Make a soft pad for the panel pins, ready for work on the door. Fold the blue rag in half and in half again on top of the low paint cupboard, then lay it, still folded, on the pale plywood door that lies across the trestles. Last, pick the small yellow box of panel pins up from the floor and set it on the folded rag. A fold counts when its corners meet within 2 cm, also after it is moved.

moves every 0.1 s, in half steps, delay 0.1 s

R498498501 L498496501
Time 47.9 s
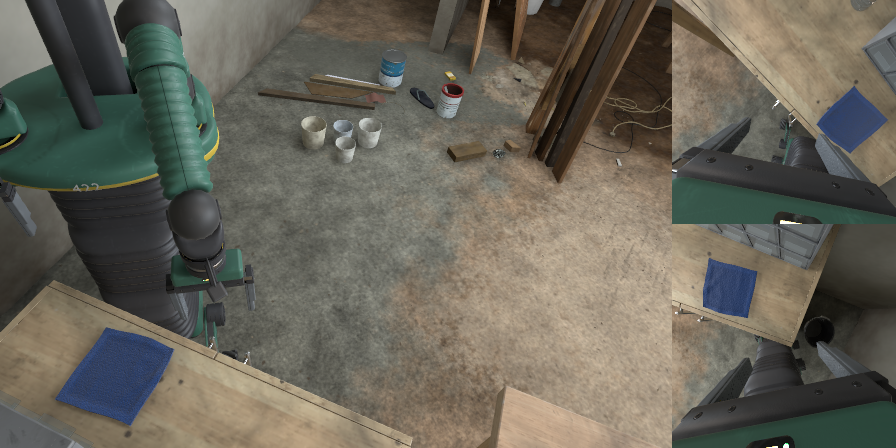C550 R354675381500600500402500481110e323572444 L457693355500600500402500481110e432590422

B500504497
B501514488
B501527476
B502539464
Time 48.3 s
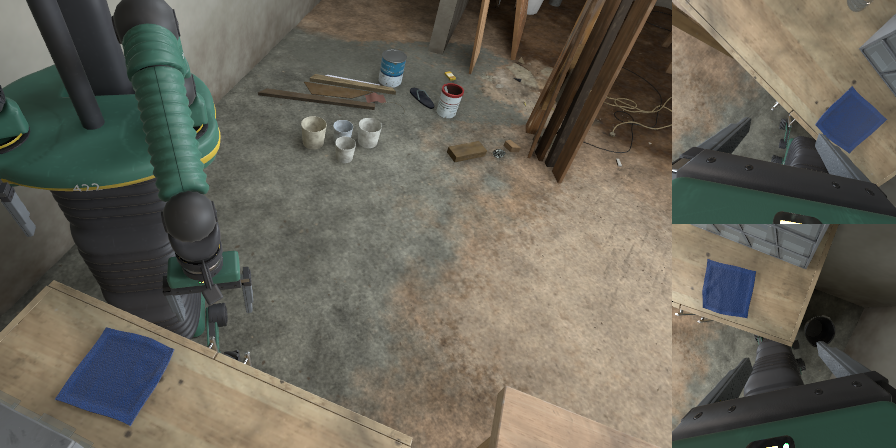C550 R353676381501600500401501483110e325572445 L455692353501600500401501484110e434590421

B503549455
L515502505 B504557449
B505561446
B505561445
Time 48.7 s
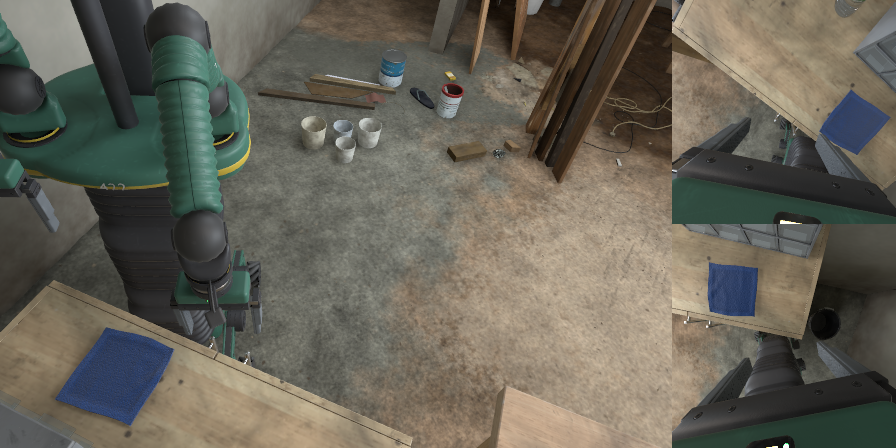C550 R364675386500600500400500497110e342572453 L462693344500600500400500498110e447590415

R497498500 B505558446
B504553451
B504545458
B503535468
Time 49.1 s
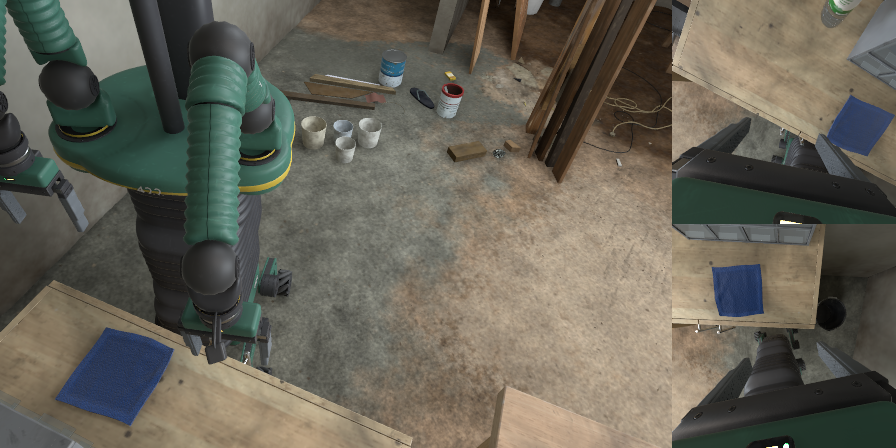C550 R377675389500600500401500513110e365572459 L466693333500600500401500514110e462590404

B501523479
B500510491
hold
hold
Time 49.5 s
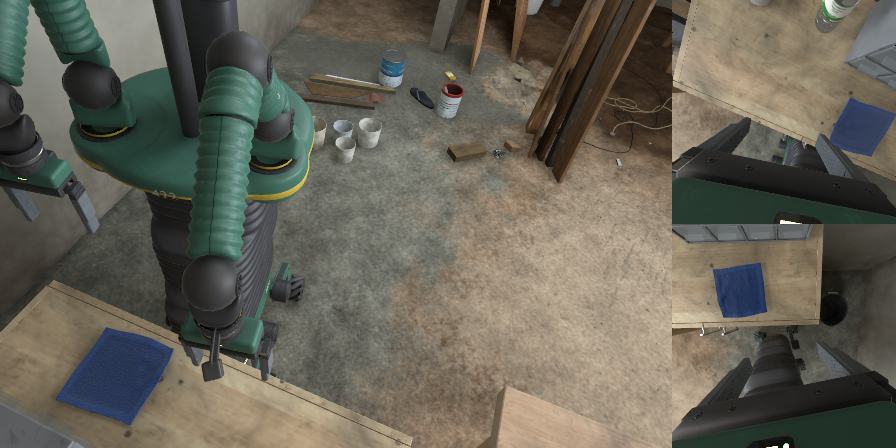C550 R380675390500600500402500519110e375572461 L467693328499600500402499519110e467590399

hold
hold
hold
hold
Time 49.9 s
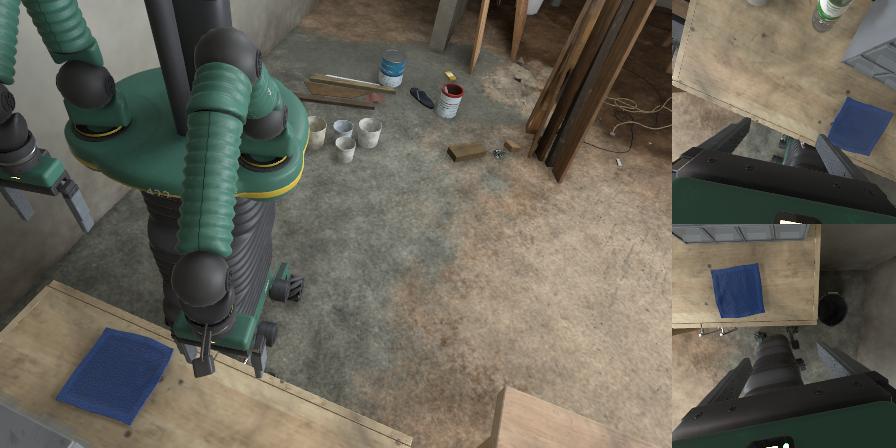C550 R378675390500600500402500519110e374572460 L464693329500600500402500519110e467590399

hold
hold
hold
R503504495500500500460 L506496510500498503500
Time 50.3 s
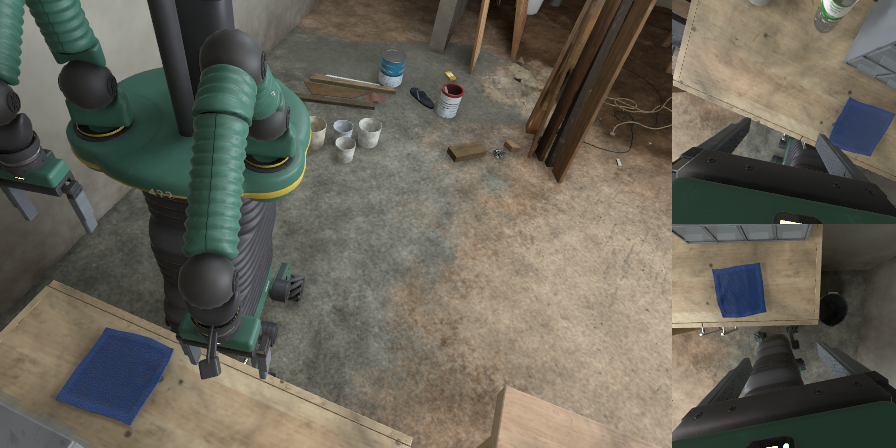C550 R380675390500600500402500518110e375572460 L466693329500600500402500519110e467590399

R511514485500502500460 L520494523501496504500
R523528472500502503460 L541490538501494507500
R533540458500502503460 L556488552502494511500
R540546449500504503464 L565488560502492514500
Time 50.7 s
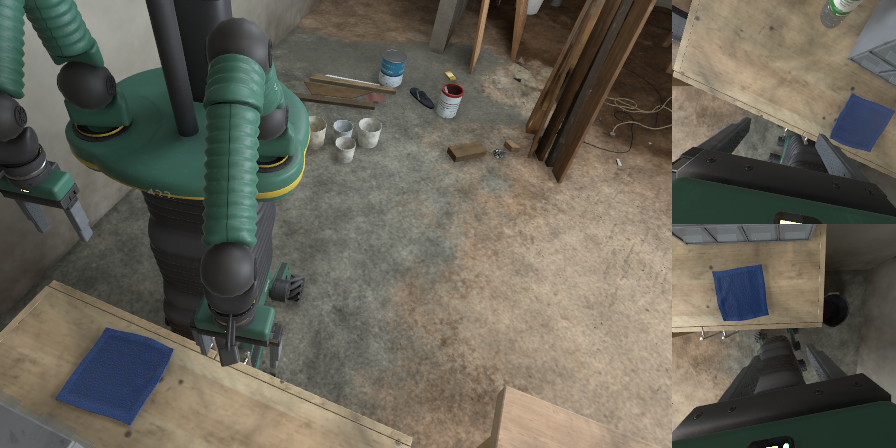C550 R382680385499600501402499519067e375573455 L471692334496600500401496515110e470588402

R544552444500504503500 L562488560502492514500
R545554442500504503500 L548490546502492509500
R544554441498504501500 L529492530502496506500
R541554440497504503500
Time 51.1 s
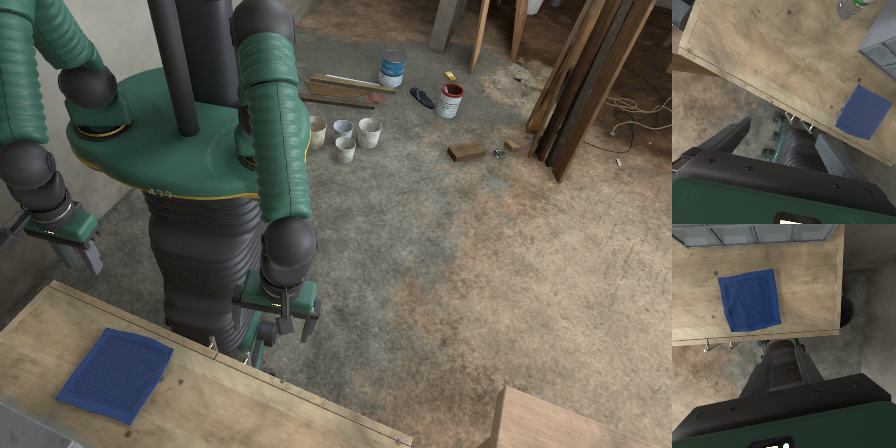C550 R392691373496600502403496522038e377578437 L483690345487599501401487510110e477583410

R541554440497504503500 L501496507
R542554442500504503500
R542554442500504503500
R542554442497504503500
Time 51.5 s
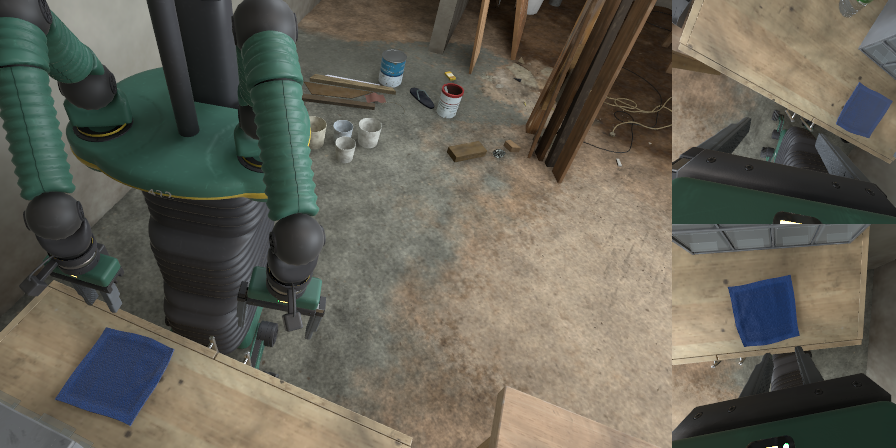C550 R400702362494600503403494525038e383588421 L484690346486599501401486510110e478583411

R542552442497504503500
R542552442498504501500
R540552442498504501500
R539550445497504503500
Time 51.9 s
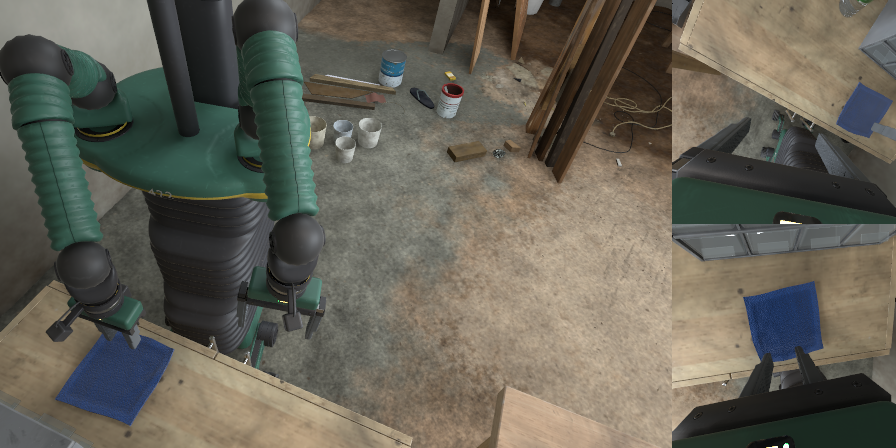C550 R410716348492600504404491528038e391603408 L484690346486599501401486510110e478582411

R536546450497502503500
R525532465498502501500e512564471
R514518480e500542479
R505506490e496520490 L497496503
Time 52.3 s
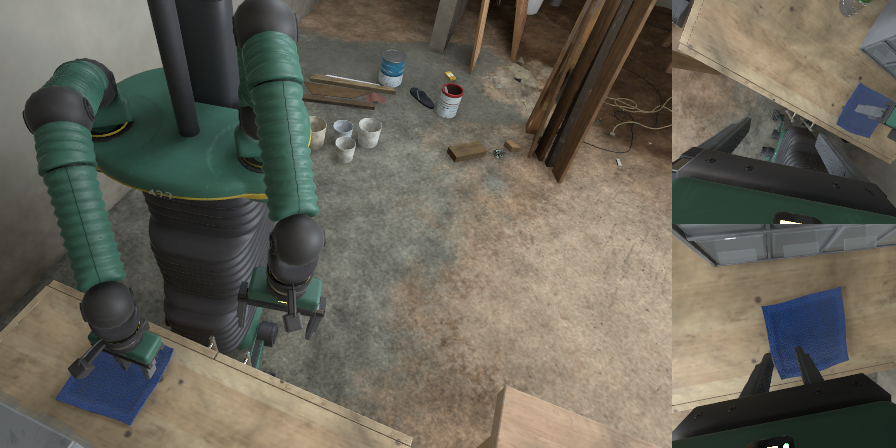C550 R417725338490599504405489530038e396618400 L484690346486599501401486510110e478583411

hold
R498496501
hold
hold
hold
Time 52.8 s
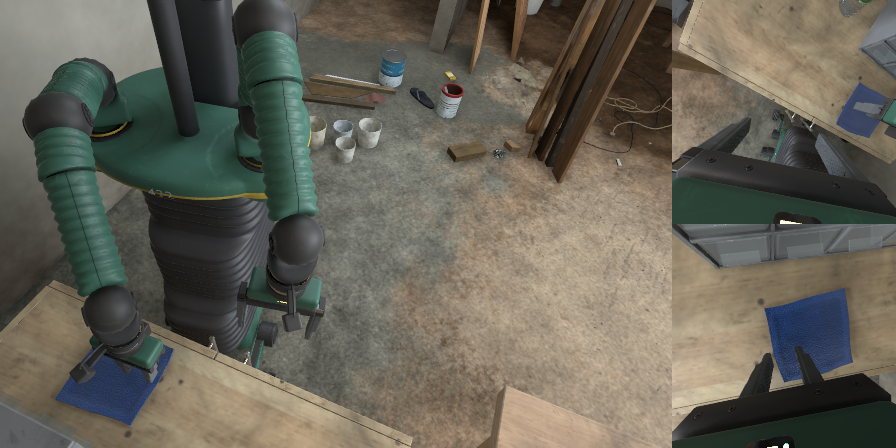C550 R418725337490599503405490530038e396621399 L484690346486599501401486510110e478582411

R497494503 L498494504
hold
R498494504 L498494504
hold
hold
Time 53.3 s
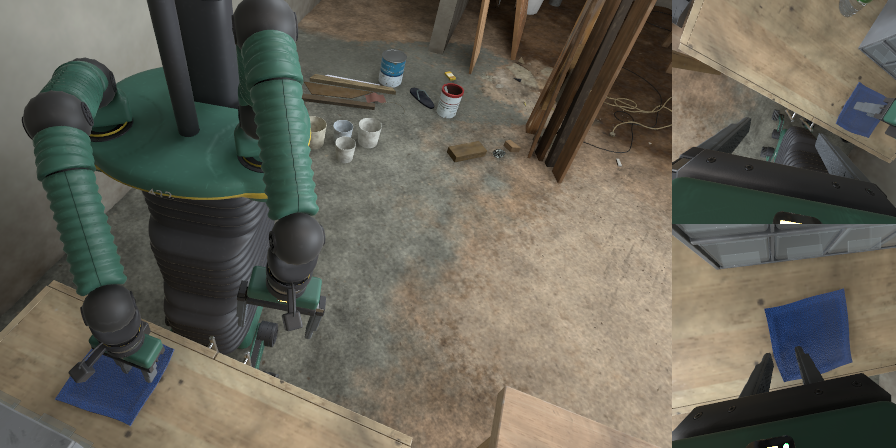C550 R418725337490599503405490530038e396620399 L484690346486599501401486510110e478582411

hold
R500508503
R500522503
R500538503500498500500
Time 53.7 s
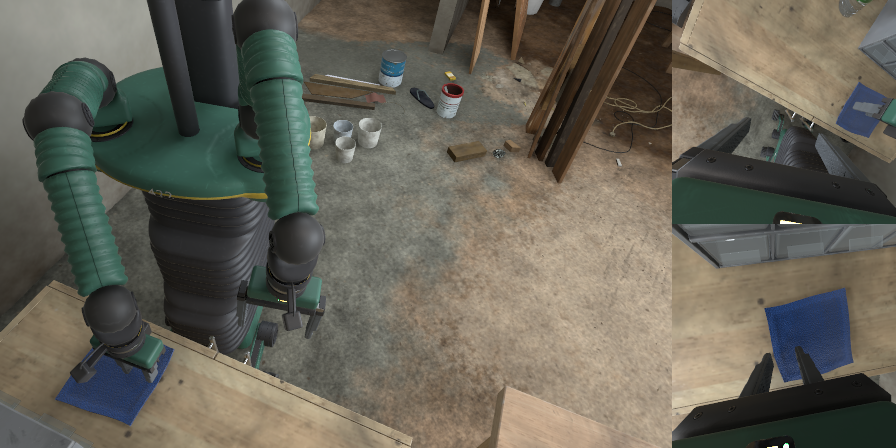C550 R418726338490599503405490530038e396620399 L484690346486599501401486510110e478582411

R500546503
R500542503
R500532503
R498524504
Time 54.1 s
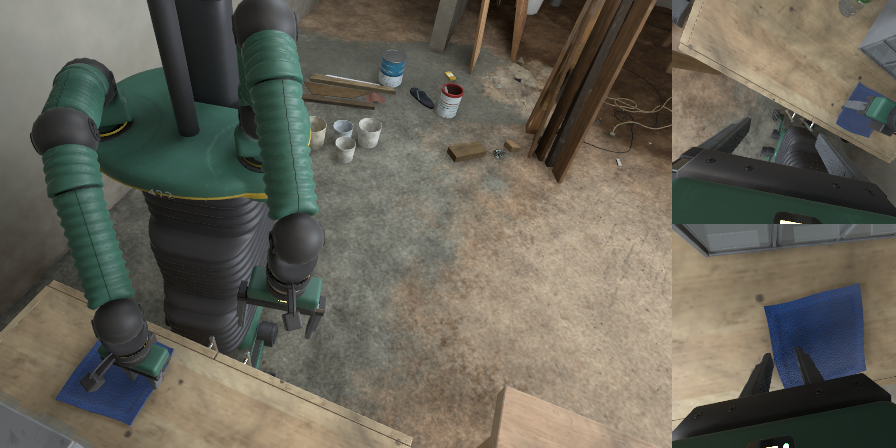C550 R418736338490599504405490529038e397626397 L484690346486599501401486510110e478582411

R500518503
R498510501
Re493510495
Re485506495
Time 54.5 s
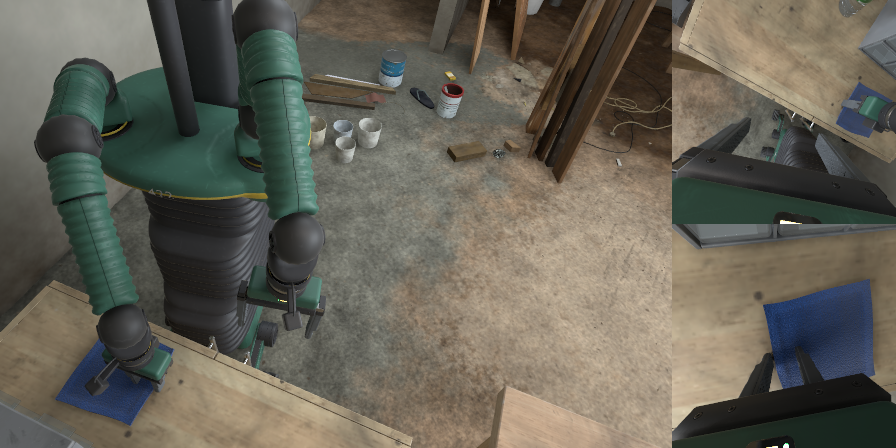C550 R418739338490599503405490529038e397629396 L484690346486599501401486510110e478582411

R498498504e483506493
R498496504500500500492e486508493
R500496503500500503500
R501496502501500507490
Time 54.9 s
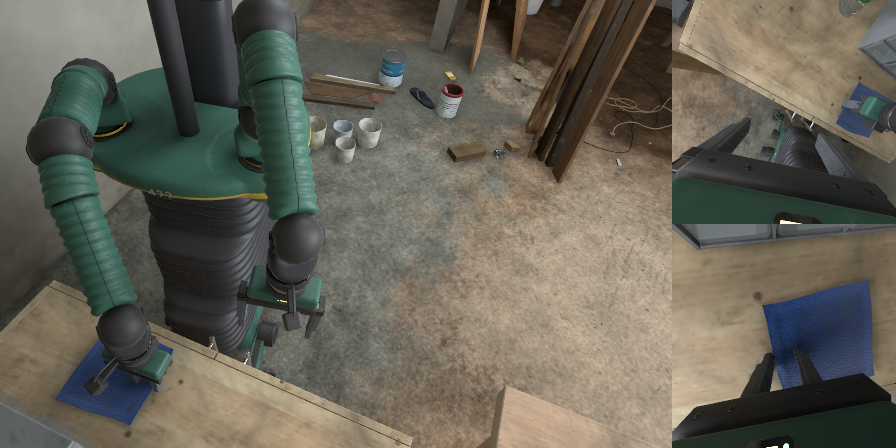C550 R418739338490599503405489529030e394630395 L484690346486599501401486510110e478582411

R501496502502500509500
R500498503502500506497
R500496503501500504500e499516496
Re491514492
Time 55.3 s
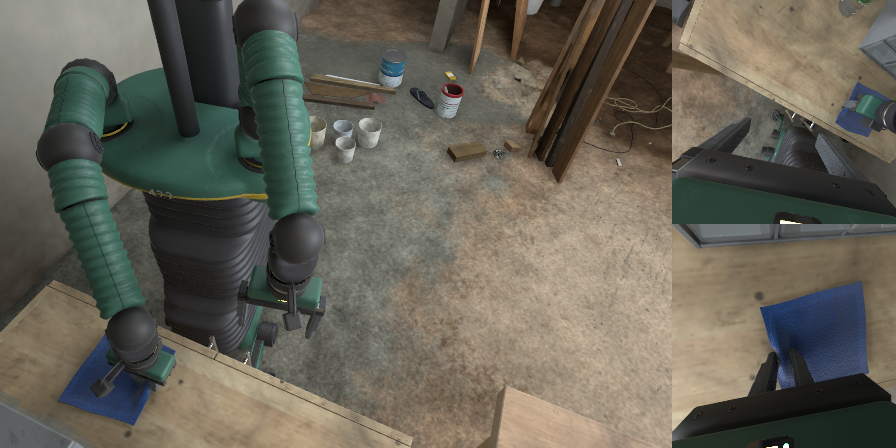C550 R419739337485599505406484529023e397633395 L484690346486599501401486510110e478582411

R497498503500500500495
R498498501500500503500
R500496503501500507493
R501496502501500507500
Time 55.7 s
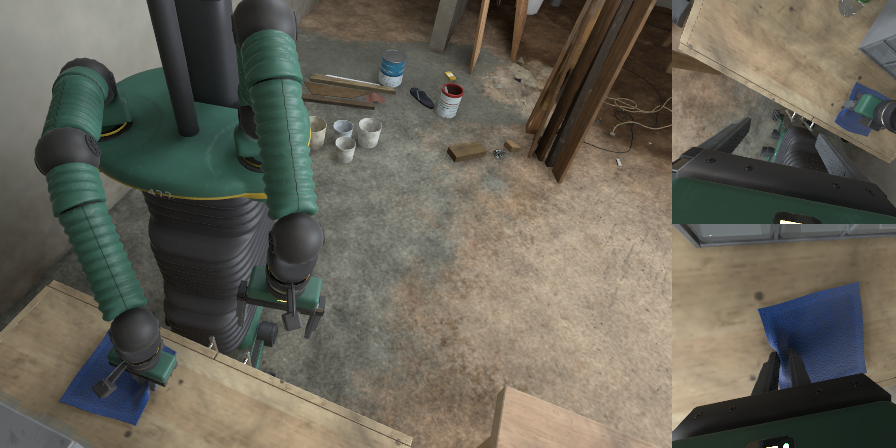C550 R419739337484599505406483529018e396634394 L484690346486599501401486510110e478582411

R500498503502500506500e507528496
R500498503501500504500
hold
hold
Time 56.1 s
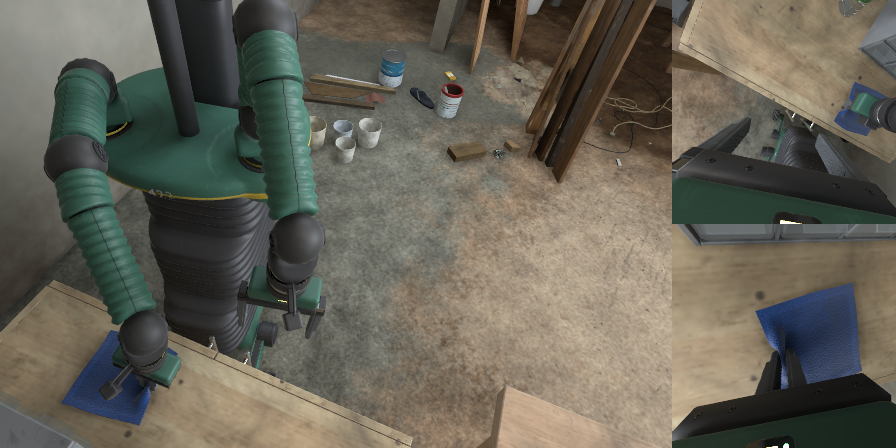C550 R419739337479598506407478529011e398638394 L484690346486599501401486510110e478582411

R498496504500500500494
R498496504500500500494
hold
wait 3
R498498501500500500490
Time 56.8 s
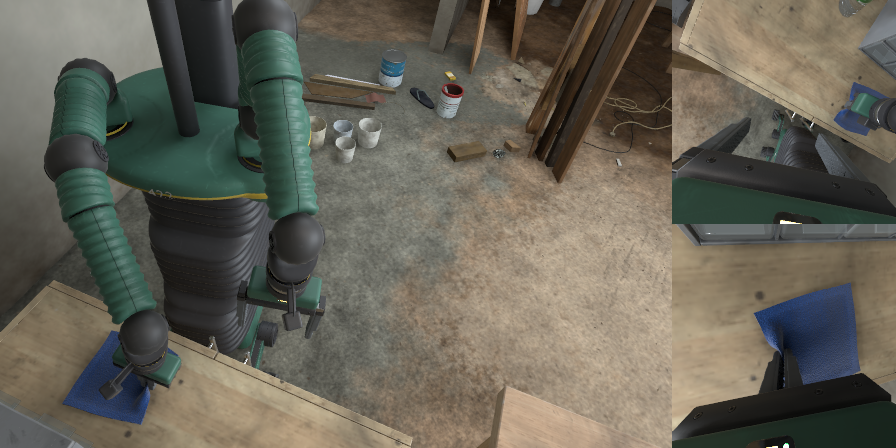C550 R419739338479597506407478529005e398638394 L484690346486599501401486510110e478582411

hold
hold
hold
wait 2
R493488504499498493500
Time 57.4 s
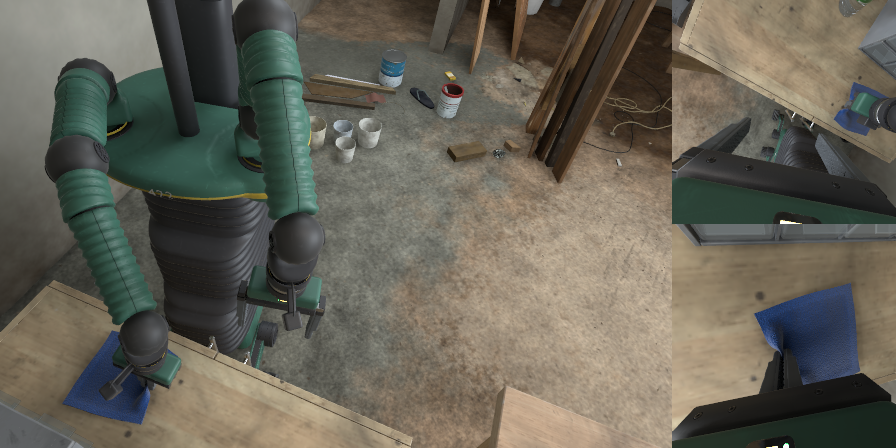C550 R419739337479597507407478529004e398638394 L484690346486599501401486510110e478582411

R487476506495496485500
R477464510492498475500
R468456512491498468500
R461454513491498463500
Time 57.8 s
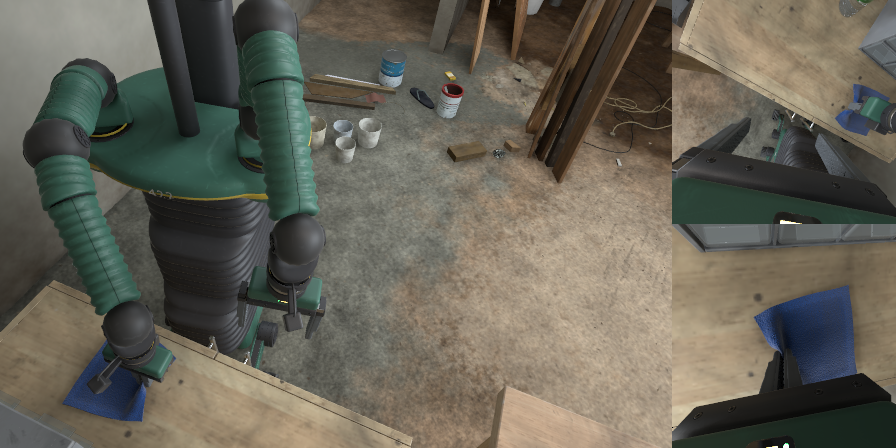C550 R417736338488599503405487528004e390628395 L484690346486599502401486510110e478582411

R459460514491498463500
R458470513491496463500
R458480510493494464500
R457490508493494464500
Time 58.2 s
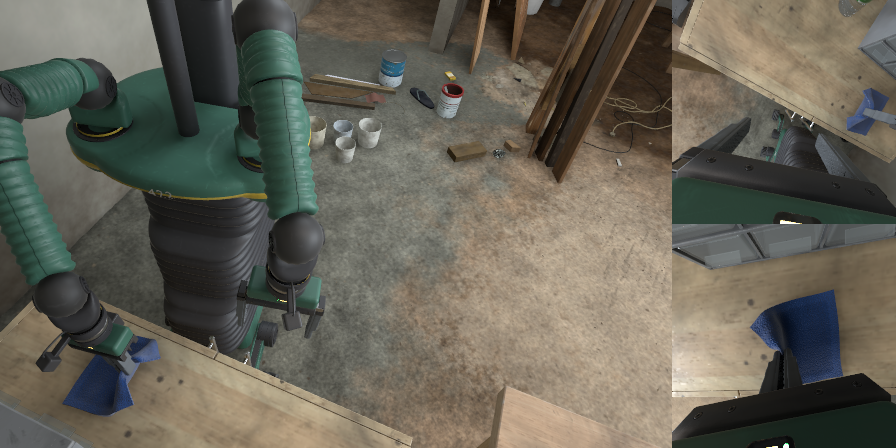C550 R409728340514599496404514526004e369613399 L484690346486599502401486510110e478582411

R457498508493494464500
R460506509491492463500
R460514509491492463500
R463522509493494461500
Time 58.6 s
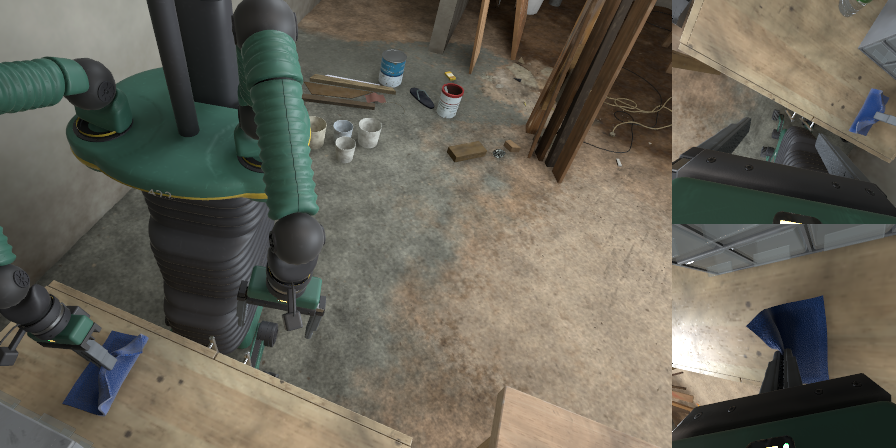C550 R400728342539592492410539519004e346616403 L484690346486599502401486510110e478582411

R467526508493496464500
R476524505494498468500
R483518504496500477500
R493508504497500487500
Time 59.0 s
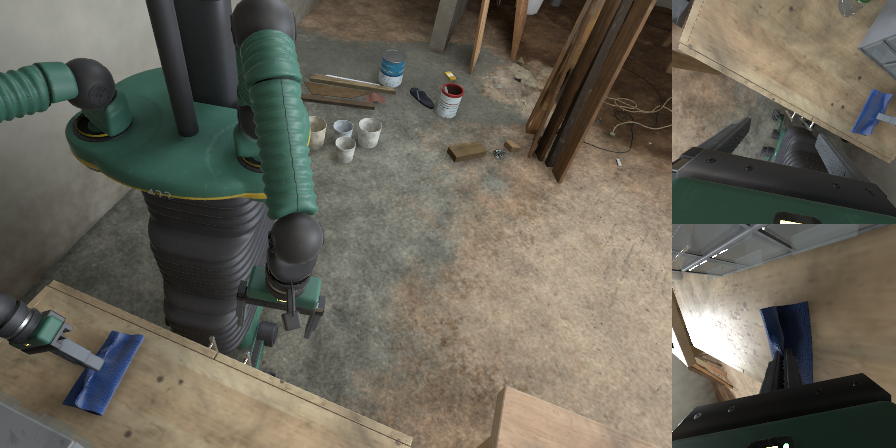C550 R393733343561579489422562514004e326633409 L484690346486599501401486510110e478582411

hold
R503498503
hold
hold
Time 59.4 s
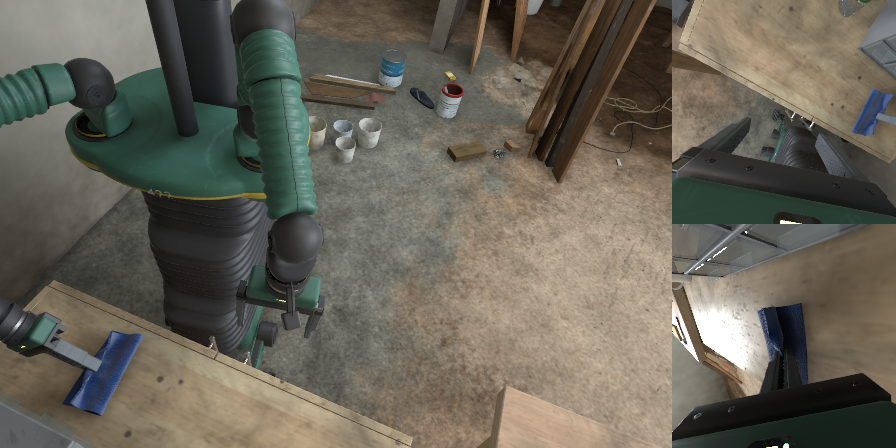C550 R392735343565575488426566513004e322638410 L484690346486599501401486510110e478582411

hold
hold
R501498502
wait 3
R505492503500500500510
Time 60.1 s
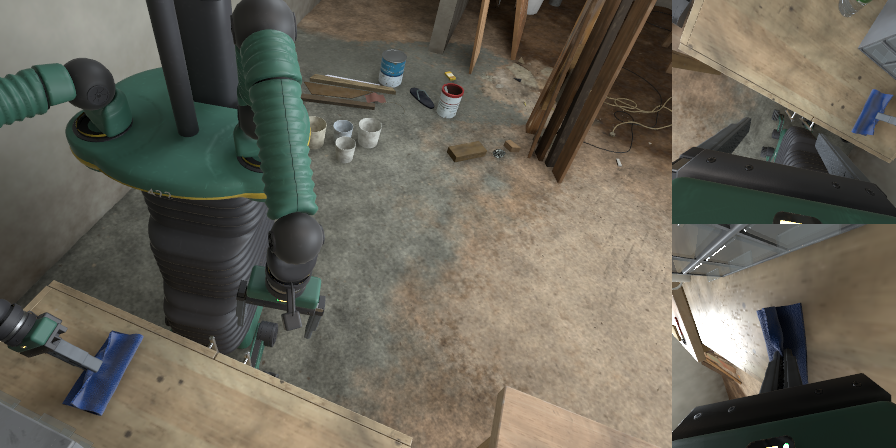C550 R392735343565575488426566513004e322638410 L484690346486599501401486510110e478582411

R510488502500500500522e502500499
R513488499
R510488499500500500506
R508490501
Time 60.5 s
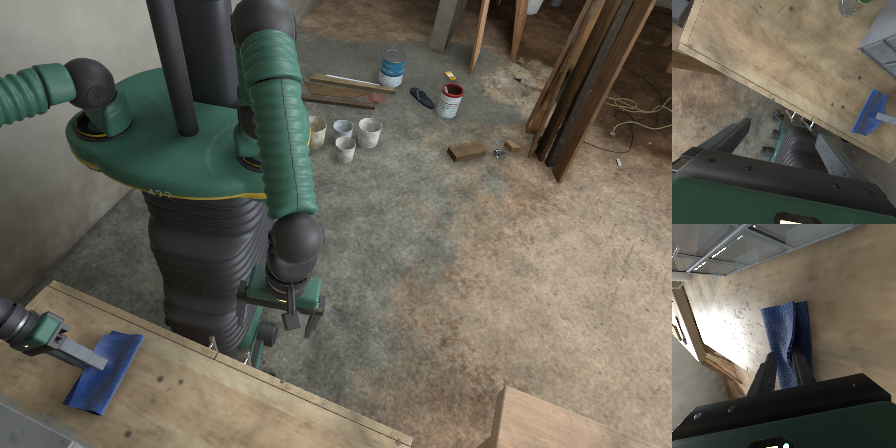C550 R394733343565575488426566514031e323637410 L484690346486599501401486510110e478582411

R503492503
R491494508501506502500
R479494516501512504500
R467490520502514509500
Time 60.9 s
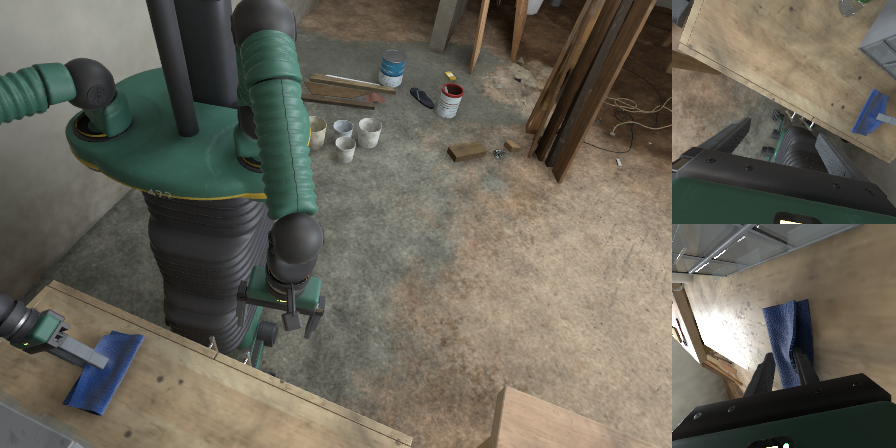C550 R394732344563576487426565516032e323636410 L484690346486599501401486510110e478582411

R460486521502512514508
R463478522504504523500
R473474521506494529500
R489474518506484529500
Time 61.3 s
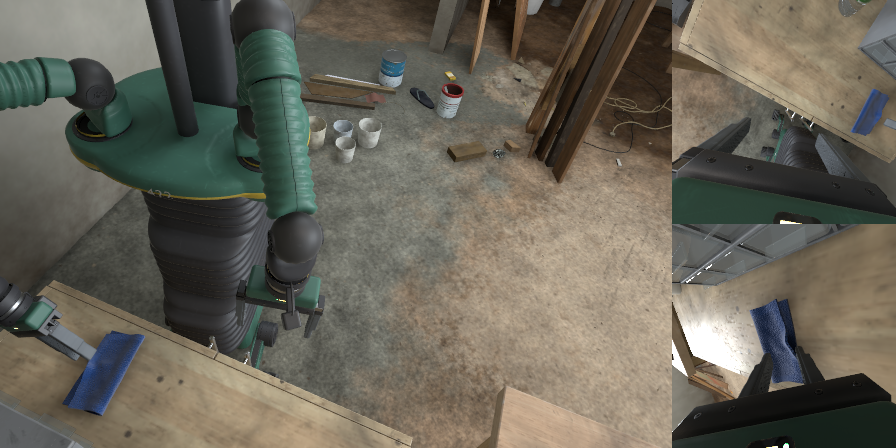C550 R387730347555582484421557522040e324624414 L484690346486599501401486510110e478582411

R504478517504478529500
R512478516504474529500
R514478517504474529500
R513480518504476529500
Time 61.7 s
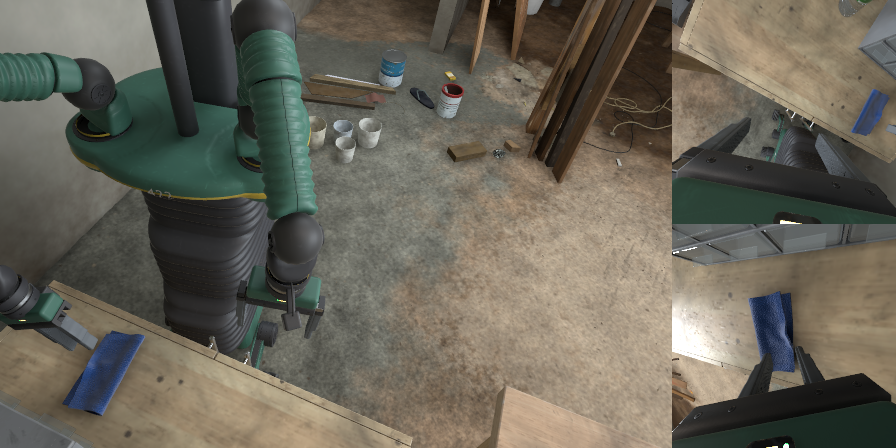C550 R386725351536593495407536509040e336612411 L484690346486599501401486510110e478582411

R513482518502474527500
R512486516501472523500
R512490514497470518500
R510494512495468512500
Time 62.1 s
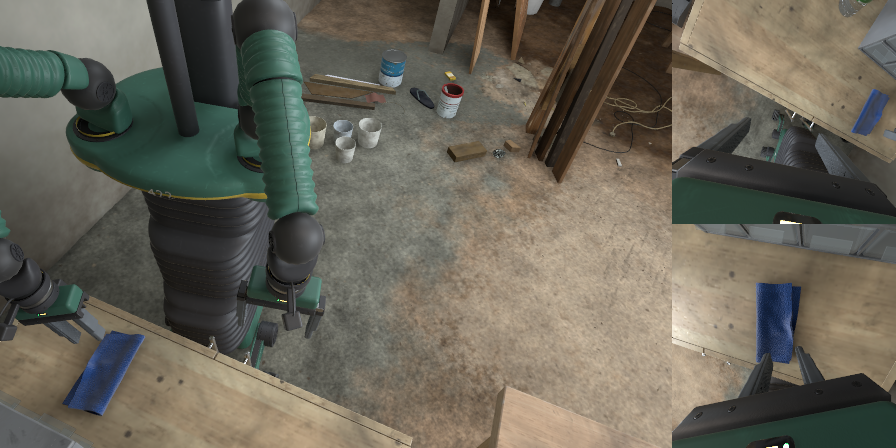C550 R389722354520598500402520493040e348606409 L484690346486599501401486510110e478582411

R510496512495466510500e512500495
R509498511494464508500
R509502511492464509500
R512502511494464508500
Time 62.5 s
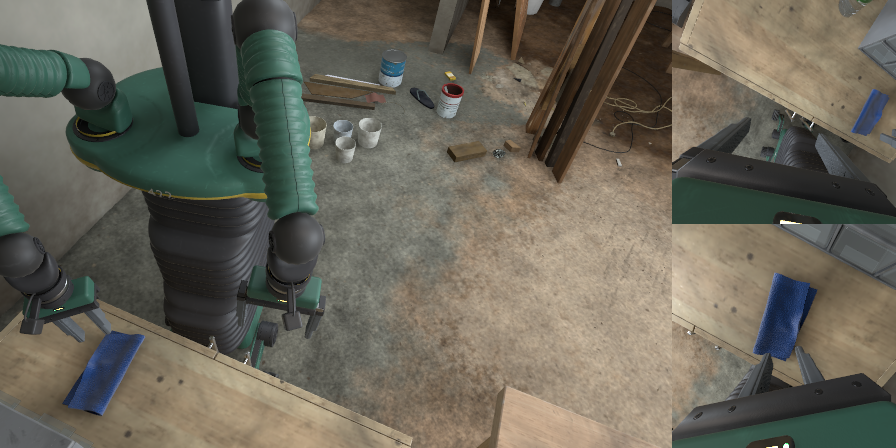C550 R391722356511599500407510465040e352604408 L484690346486599501401486510110e478582411

R511500509494466508500
R509500511494466508500
R509500511492464507500
R509500511492464507500
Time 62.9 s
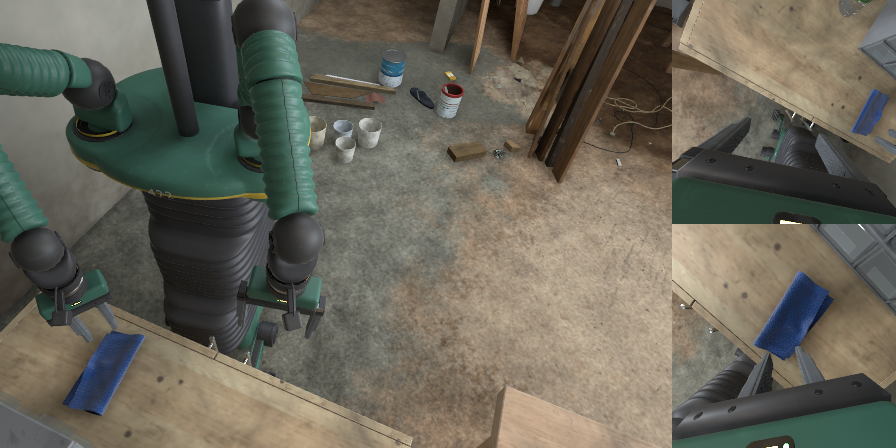C550 R394723358505600498419503442040e356603408 L484690346486599501401486510110e478582411

R511500509494464508500
R511500509492466509500
R509500511492466509500
R511500509494464508500
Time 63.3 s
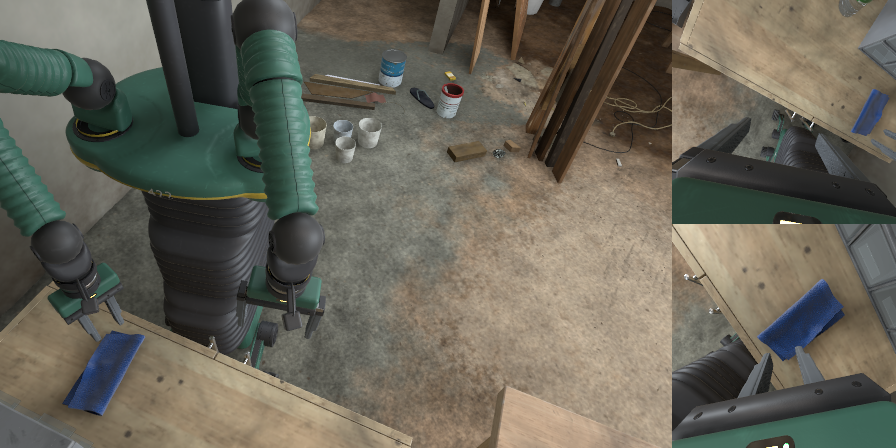C550 R396724359500600493437495423040e359602408 L484690346486599501401486510110e478582411

R511500509494464508500
R511500509494466508500e507498499
R509500511494466508500
R508500509494472505500
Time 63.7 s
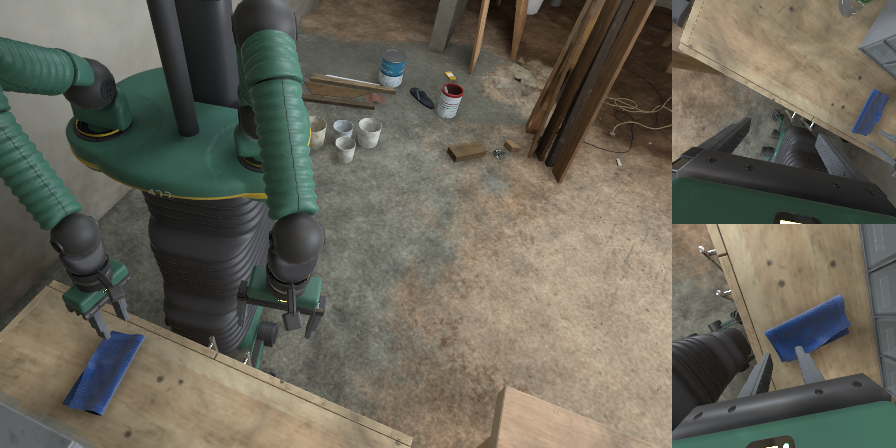C550 R399724361497599488460488409040e362600409 L484690346486599501401486510110e478582411

R507500508495478504500
R503498503497488503500
hold
hold
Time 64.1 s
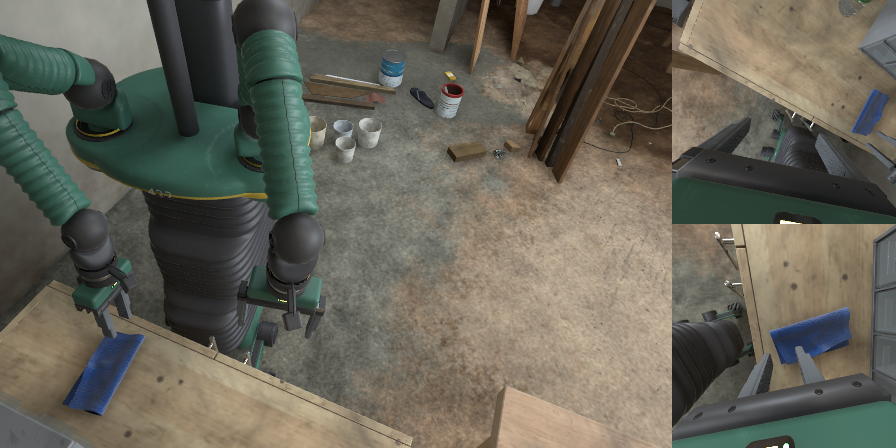C550 R400724362496599485473484405040e364600409 L484690346486599501401486510110e478582411

hold
hold
hold
R497496503
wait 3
R497510503500498500500
R496524501
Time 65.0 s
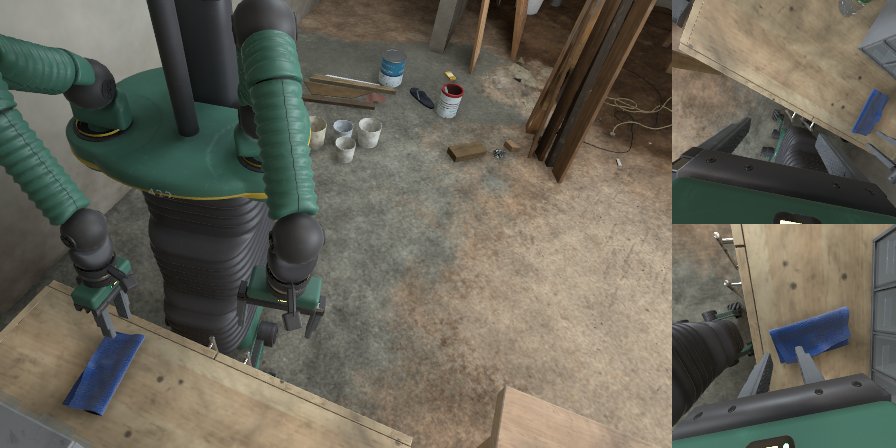C550 R400724362496599485472484405040e363599409 L484690346486599501401486510110e478582411

R493538498500498500500
R495548497500496500500
R494544500
R496532501
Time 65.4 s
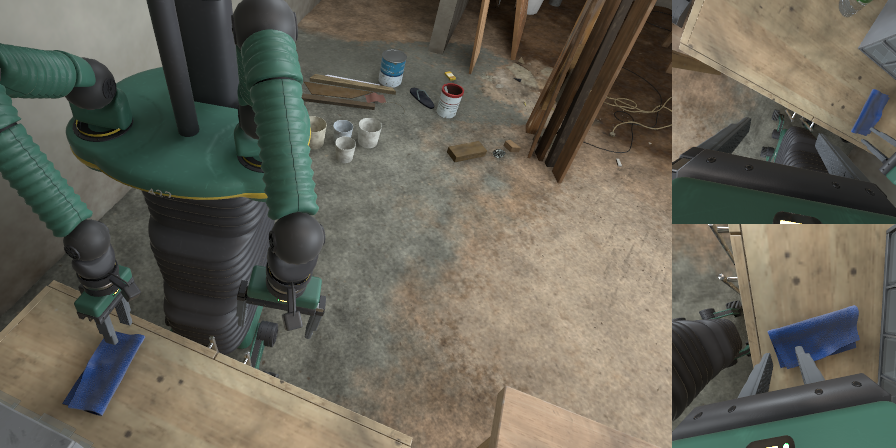C550 R399732361496599485474485405040e365604405 L484690346486599501401486510110e478582411

R498524501
R500518503
R500510503
R498502501499500498493
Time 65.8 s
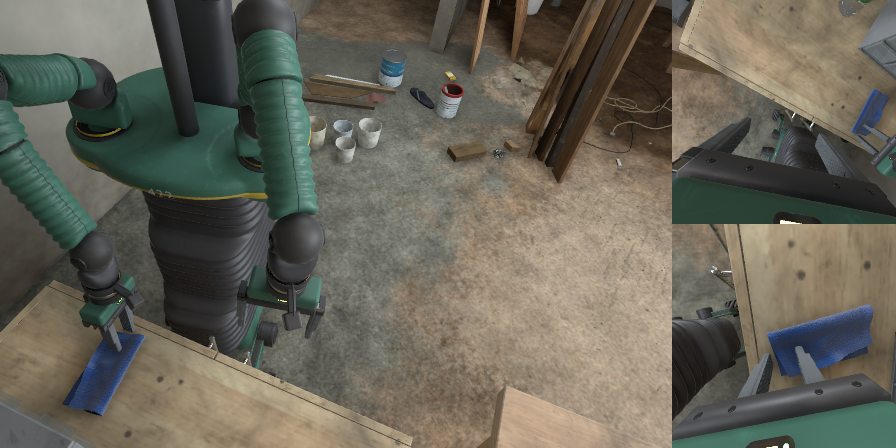C550 R399739361496599485475485404040e367608402 L484690346486599501401486510110e478582411

R498500501497500500500
R498498504496500501492
R498498504493500501500
R500500506493500501493
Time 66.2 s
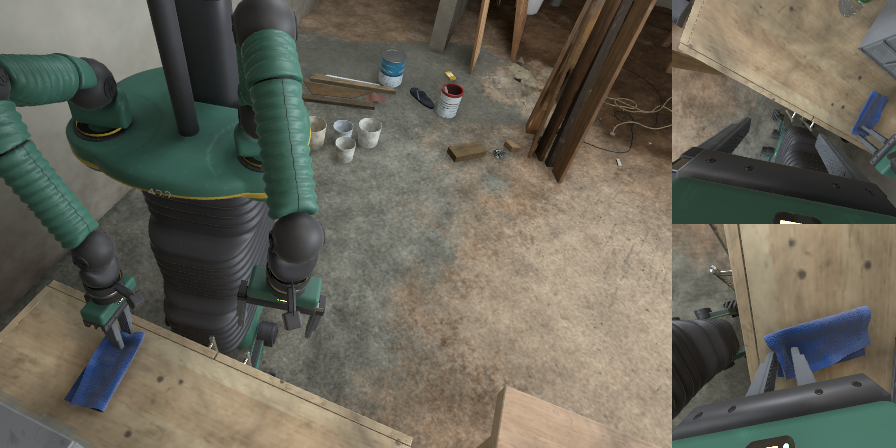C550 R399739361496599483475483405025e368607402 L484690346486599501401486510110e478582411

R501500504494500502500
R500500506496500501493
R498500504496500501500
R498500504496500501500
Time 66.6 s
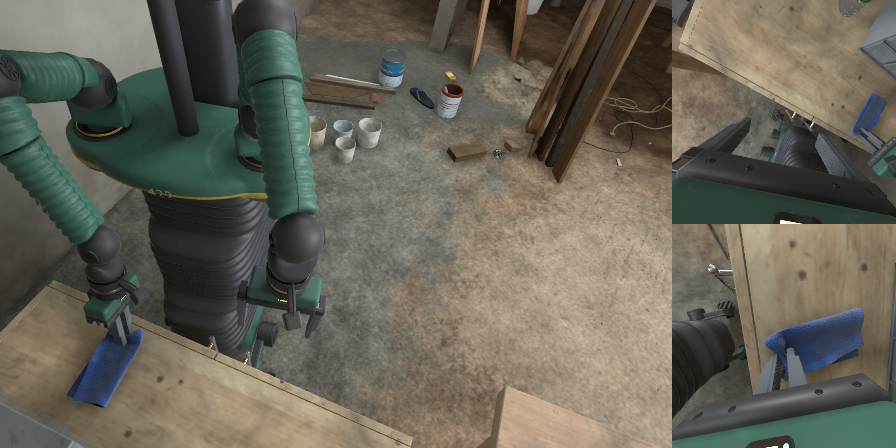C550 R399739361495598479475479405013e372606403 L484690346486599501401486510110e478582411

hold
hold
hold
R500500503500500500494
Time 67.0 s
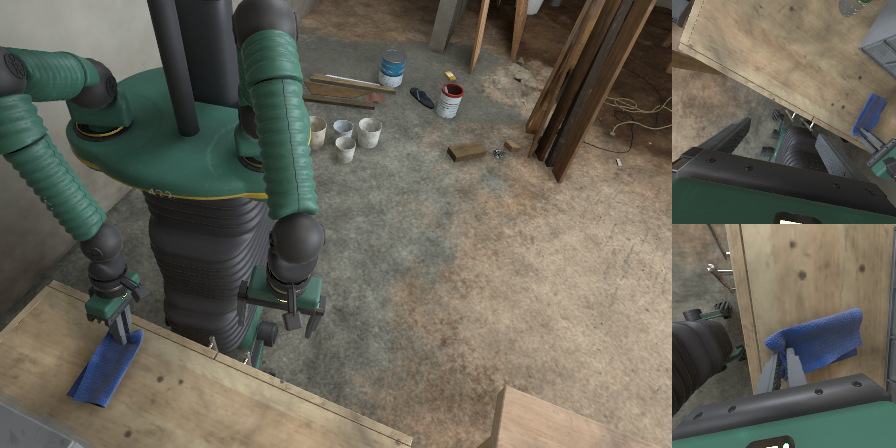C550 R399739362494597477475476406012e374605404 L484690346486599501401486510110e478582411

R498500504500500500494
R498500504500500500494
hold
hold
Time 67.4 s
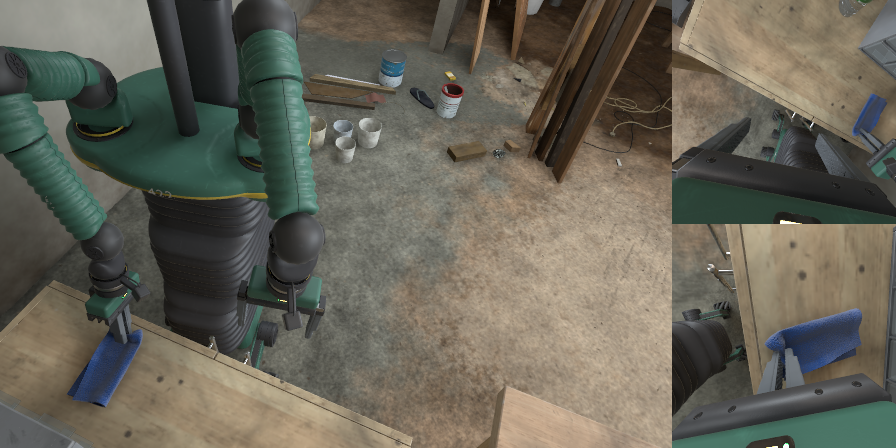C550 R399739362494597476476476406008e374605404 L484690346486599501401486510110e478582411

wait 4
R501498510502500499500
R503496519
R506490532506500498500e491494505
R510486545509500498500e488490508
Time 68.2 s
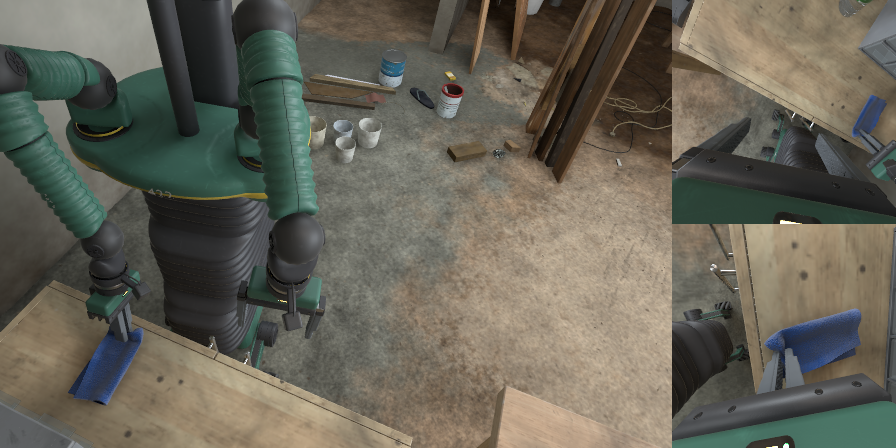C550 R399739363494597477476476406007e375604405 L484690346486599501401486510110e478582411

R511488549507500499500e492488509
R511490549506500498500e498488510
R507494539
R505494527504500499500
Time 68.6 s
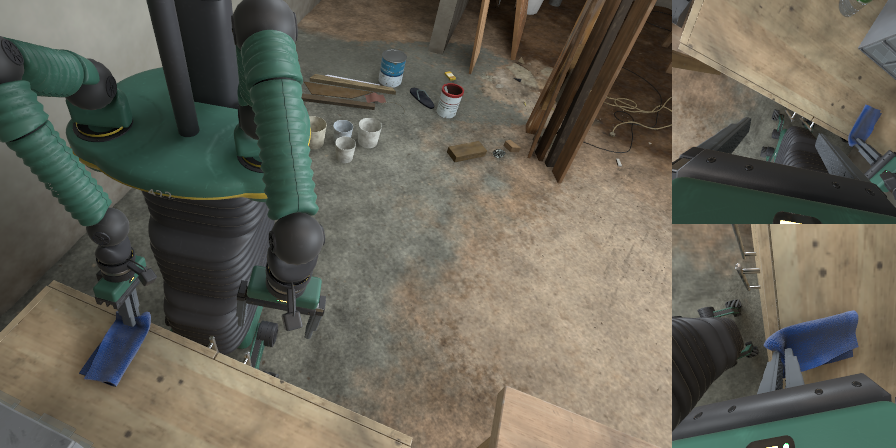C550 R401737371495598481475480405007e374601407 L484690346486599502401486510110e478582411

hold
R500498506
hold
hold
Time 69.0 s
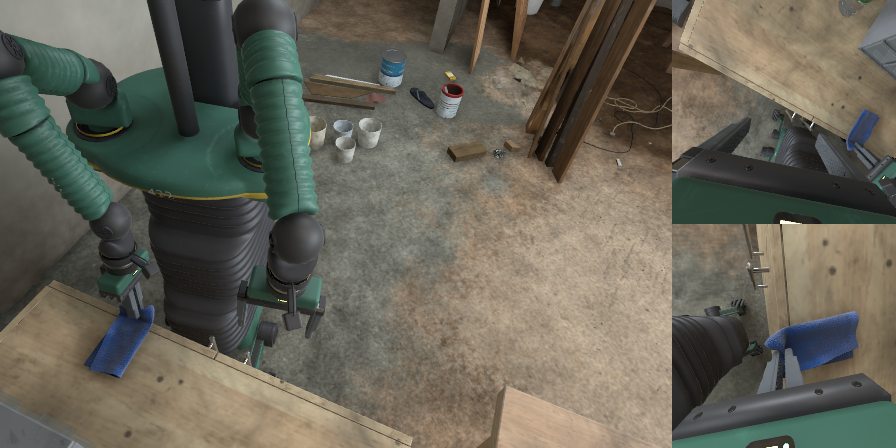C550 R402736375496598483475483405007e374600408 L484690346486599501401486510110e478582411

R497486500504504499500
R495476494509506498500
R491466484513506497500
R487460476516506494500
